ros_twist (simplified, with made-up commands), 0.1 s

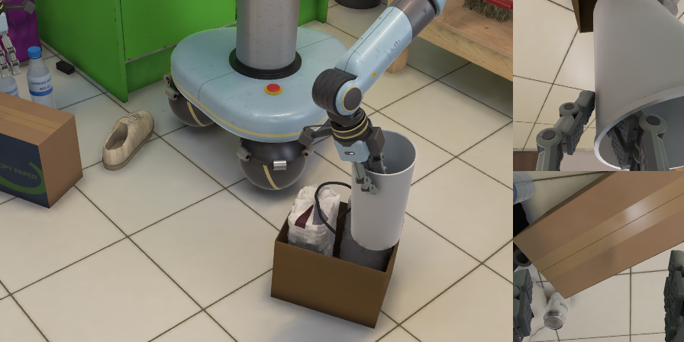R 628 -241 331, 0 0 -100, 0 100 0, 104. L 267 658 394, -35 19 -92, -84 -49 22, 7. Camera 1092 1323 1240, -50 -61 -62, -79 61 4

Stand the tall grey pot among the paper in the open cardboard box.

right_twist: {linear: {x: 0.000, y: 0.000, z: 0.000}, angular: {x: 0.00, y: 0.00, z: 0.00}}
right_gripper: {position: 0.104}
left_twist: {linear: {x: 0.034, y: -0.041, z: -0.052}, angular: {x: -0.02, y: -0.15, z: -0.01}}
left_gripper: {position: 0.000}
